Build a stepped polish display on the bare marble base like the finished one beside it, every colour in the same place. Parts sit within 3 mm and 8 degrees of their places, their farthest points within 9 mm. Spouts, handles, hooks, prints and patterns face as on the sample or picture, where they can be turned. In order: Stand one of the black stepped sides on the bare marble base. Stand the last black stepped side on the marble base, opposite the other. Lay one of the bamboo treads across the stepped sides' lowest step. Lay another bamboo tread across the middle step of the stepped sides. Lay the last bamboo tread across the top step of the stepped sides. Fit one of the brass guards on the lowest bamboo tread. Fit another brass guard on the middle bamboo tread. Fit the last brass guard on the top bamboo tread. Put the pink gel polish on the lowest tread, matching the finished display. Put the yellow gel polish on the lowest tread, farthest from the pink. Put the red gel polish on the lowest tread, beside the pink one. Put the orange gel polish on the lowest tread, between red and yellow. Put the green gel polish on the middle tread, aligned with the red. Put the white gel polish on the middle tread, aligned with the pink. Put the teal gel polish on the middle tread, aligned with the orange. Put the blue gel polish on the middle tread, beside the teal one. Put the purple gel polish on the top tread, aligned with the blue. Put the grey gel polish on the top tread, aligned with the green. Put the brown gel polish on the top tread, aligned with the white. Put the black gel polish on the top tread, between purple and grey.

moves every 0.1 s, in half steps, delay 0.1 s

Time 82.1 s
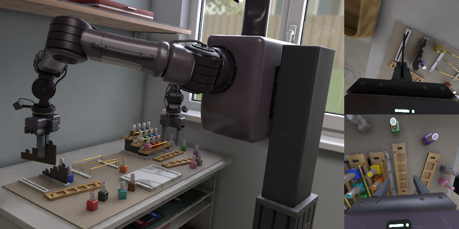C511 R505604614500600500584500445064e572501605 L405591498500600500525500597004e443500437

L536498514500464500500
L533496514500462500500e499492511
L536496514500462500500e500484513
L536496514500464500500
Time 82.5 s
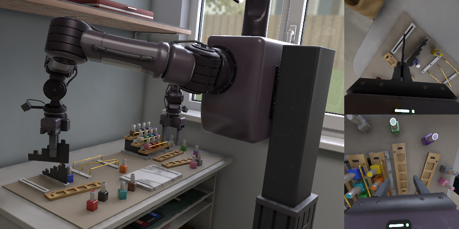C511 R505604614500600500584500445064e572501605 L412591501500600500497500600004e443500437

L536496514500464500500
L535496513502462499500
L535496513502462499500e499492514
L535496513499464498500e499488517
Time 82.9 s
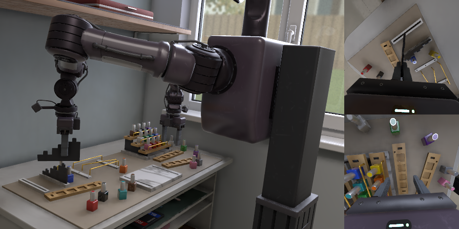C511 R506604614500600500584500445064e572501605 L420591505500600501468499595004e443499437

L534496515500464500500e499496517
L536498514500462500500
L536496514500462500500
L535496513500464500500e499492517
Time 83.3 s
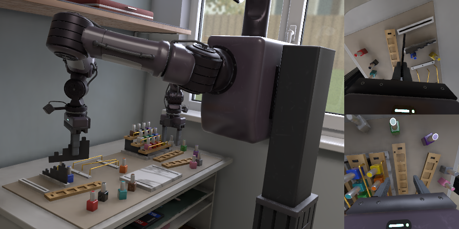C511 R506604614500600500584500445064e572501605 L427590508500600500443500582004e443498439

L535496513500464500500e500486521
L536496514500462500500e499494517
L536496514500462500500e499502520
L533496514500462500500
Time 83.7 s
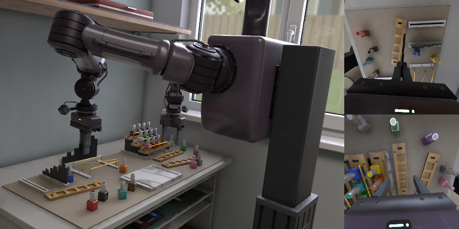C511 R506604614500600500584500445064e572501605 L435590511500600500422500563004e443497441

L535498513502464499500e500494518
L535496513502464499500e501486520
L535496513500462500500e501490526
L535496513499462498500e498502523
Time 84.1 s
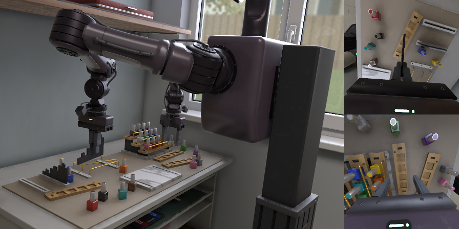C511 R505604614500600500584500445064e572501605 L442589514500600501408500538004e443495444

L536496514500464500500e498506523
L535498513500462500500e500504524
L533498514500462500500e501494526
L535496513500462500500e502486524
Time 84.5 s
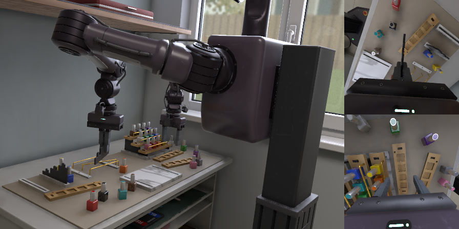C511 R506604614500600500584500445064e572501605 L449589517500600500400500510004e443495448

L535496513500464500500e502492524
L535496513502464499500e501502523
L535496513502462499500
L533496514500462500500e502498527
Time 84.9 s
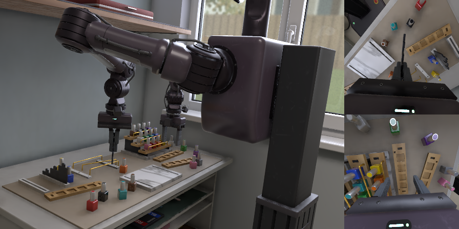C511 R506604614500600500584500445064e572501605 L457588521500600500402500481004e443494452

L535498513500464500500e507486533
L536496514500464500500e505488527
L535496513500462500500e505500530
L533498511500462500500e504506529
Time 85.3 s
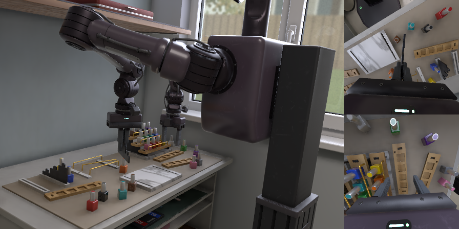C511 R506604614500600500584500445064e572501605 L464588524500600500411500454004e444492458

L532498512502462499500e504508526
L533500514502464499500
L535504513500466500500e498530525
L529514509500472500500e489588515
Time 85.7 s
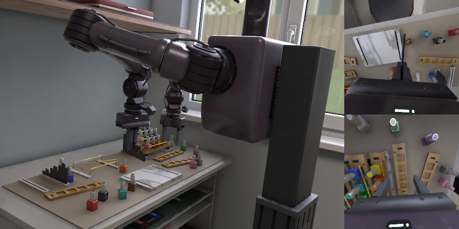C511 R506604614500600500584500445064e572501605 L471588527500600500428500431004e445493463

L514520504500482500500e487606503
L502516499e493564501
L500504497500498500500e497520503
hold
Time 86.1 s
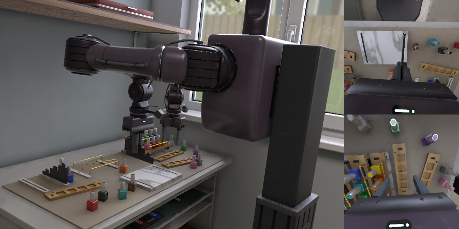C511 R505604615500600500584500445064e572500605 L475591529500600500439500421004e443509465

hold
L502498499
hold
hold
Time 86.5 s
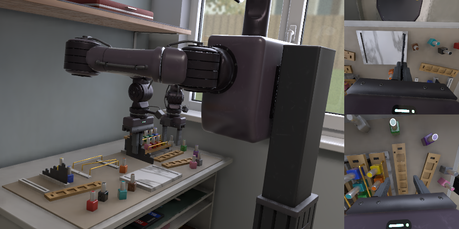C511 R506604615500600500584500445064e572501605 L475591529500600500439500421004e443510464

L499500498
hold
L500498497
hold
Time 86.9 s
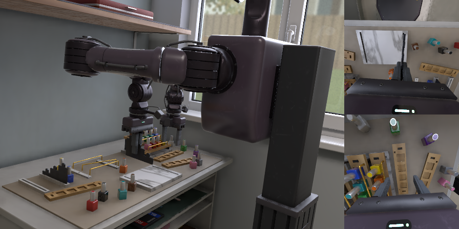C511 R506604615500600500584500445064e572501605 L475591529500600500439500421004e443510465

hold
L503516497500498500500
L504536499500496500500e502536506
L507552499500494500500e504556505
L508558501501492502500e507560505
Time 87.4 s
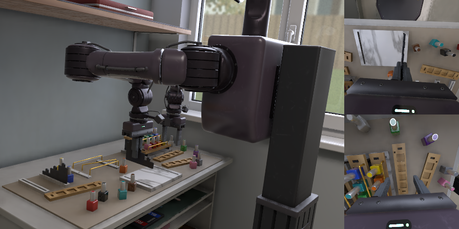C511 R506604614500600500584500445064e572501605 L475597529500600500441500420004e443513465

L507550499501492502500e508552503
L506536498500494500500
L503522497
L503512497
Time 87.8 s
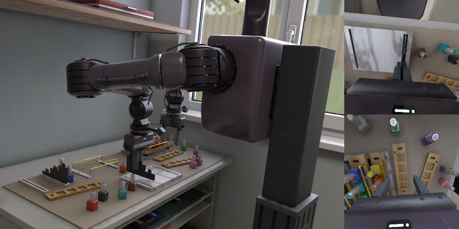C511 R506604615500600500584500445064e572500605 L476607529500600500445500417004e444524465

hold
L502500499
hold
hold
L496500493501498502500
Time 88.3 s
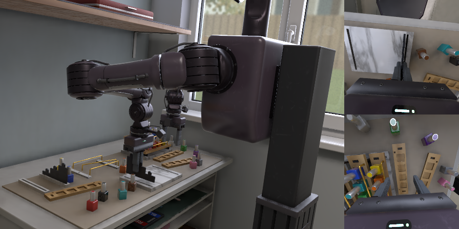C511 R506604615500600500584500445064e572501605 L477608529500600500445500417004e445525465

L493502485e495490488
L494508487e496484495
L495510491e498490501
L499512496e500494503
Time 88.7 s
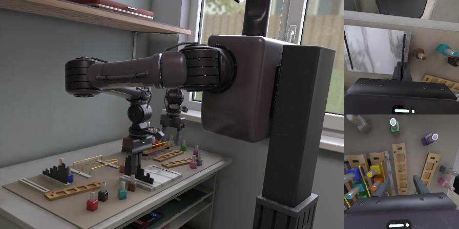C511 R506604614500600500584500445064e572501605 L475610527499600500445500416004e444523464

L500514497e501494507
L502514499e501496507
L502512499e501496507
hold
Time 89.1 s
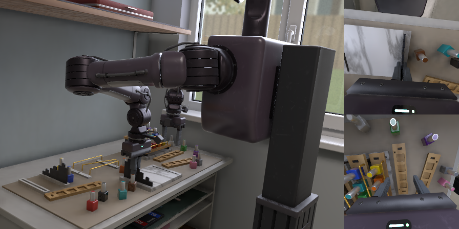C511 R506604615500600500584500445064e572501605 L475613527500600500445500416004e444522465

hold
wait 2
L502498499500500500514
hold
hold
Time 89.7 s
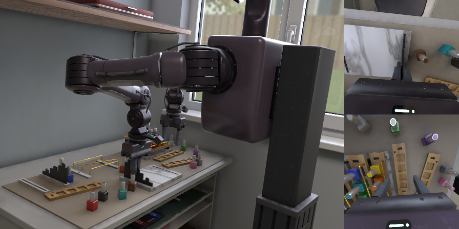C511 R506604614500600500584500445064e572501605 L475613527499600500445500417005e444521465

hold
hold
hold
R502484499 L500482497
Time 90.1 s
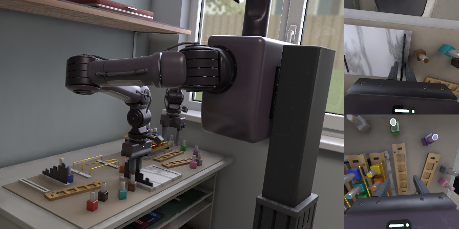C511 R506604615500600500584500445064e572501605 L475613527500600500445500416018e444521465

R502466499 L502462499e500508494
R500456497 L500448497e500520484
R502460496 L499462496
R503474497
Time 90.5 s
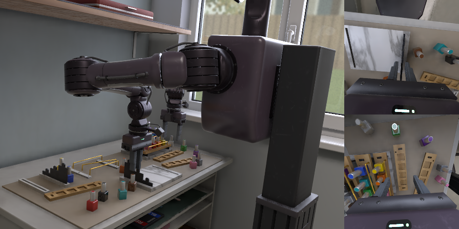C511 R506597615500600500584500445064e573498605 L475605527500600501445500416018e444523463

hold
hold
hold
R500498497 L500488497502506499500
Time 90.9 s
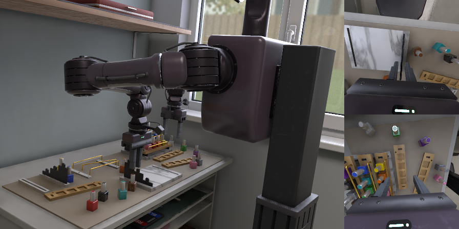C511 R506595615500600500584500445064e574496605 L475605527500600500445500416018e444522463

L500476497502514499500e497480500
L500466497500520500500e497468505
L500460497500524500500e497460505
L493460498499522498500e497456503
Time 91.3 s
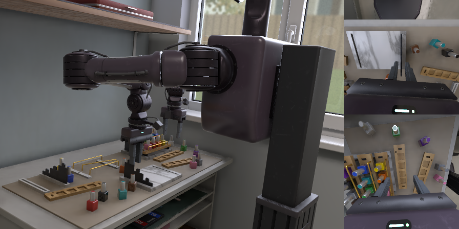C511 R506595614500600500584500445064e574496605 L475599527500600500436500424018e443518463

Re493500498 L482466497499516498500e496452495
L457478492500508500500e497448484
L430486489500500500500e496448471
L410490488500494500500e499450472
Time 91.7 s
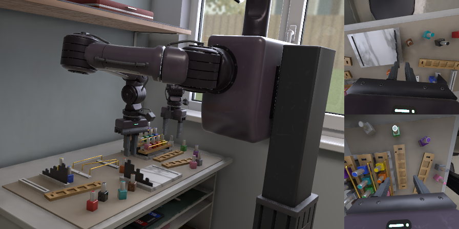C511 R506595615500600500584500445064e574496605 L468593526500600500428500430018e442508461

L402492487500490500500e503448479
L399492487501490502500e504458483
L399494487501490502500e502482487
L402494487500490500500e500498494
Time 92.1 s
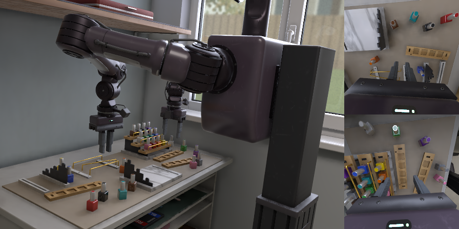C511 R506595615500600500584500445064e574496605 L445591524500600500433500426018e443497455

L402492487500490500500e500500503
L400492485500490500500
L402494487501490502500
L407496487500490503500
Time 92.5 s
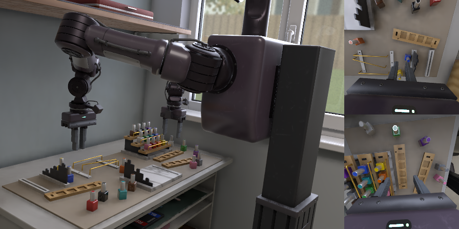C511 R506595614500600500584500445064e574496605 L423590521501600500439501420018e443496453

L416498488498492501500
L435510492500494500500
L458524494501496502500
L479532494
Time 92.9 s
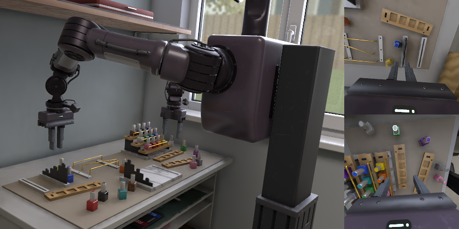C511 R506595615500600500584500445064e574496605 L406592520501600500444501417018e443498458

L493530498
L500522497
L502510499500498500500
hold
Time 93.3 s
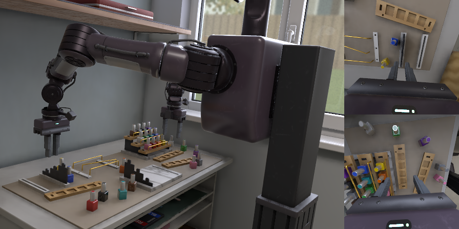C511 R506595614500600500584500445064e574496605 L403598519501600500444501417018e443502460

hold
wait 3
L506498498
hold
hold
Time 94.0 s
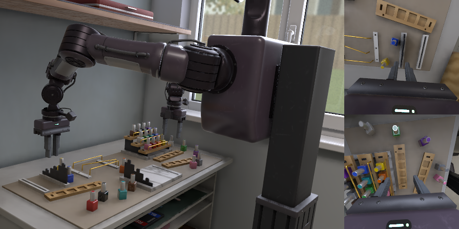C511 R506595614500600500584500445064e574496605 L404598520501600500445501417018e443502460

hold
L502512499
L502530499
L502546496498500501500
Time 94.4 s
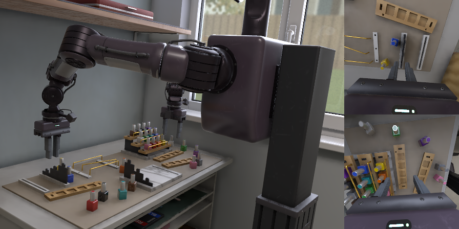C511 R506595614500600500584500445064e574496605 L404600520501600500445501416018e443503461

L500554497500500503500
L502550499
L503540497501500502482
L502524496
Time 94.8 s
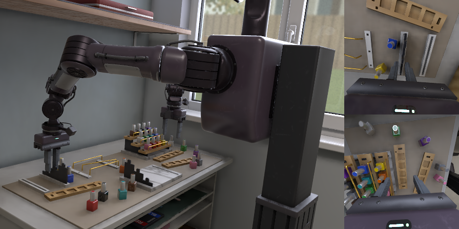C511 R506595614500600500584500445064e574496605 L404611519500600500445500416018e443509463

L502512499
hold
L503500497
hold
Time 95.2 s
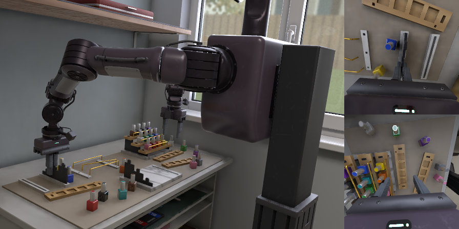C511 R506595614500600500584500445064e574496605 L404614519500600500445500416004e443511463

hold
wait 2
L502480499
L502458499
L504430499e500460497
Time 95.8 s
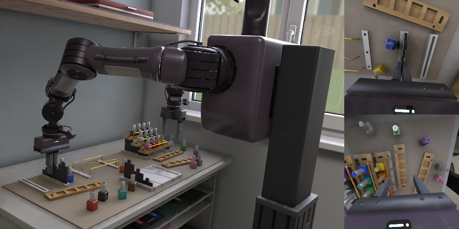C511 R506595615500600500584500445064e574496605 L403611519499600500445500416004e443511463

Re493506498 L506414498500502500500e500454497
L508420501500506500500
L517440501499512498500
L523462509499520498500
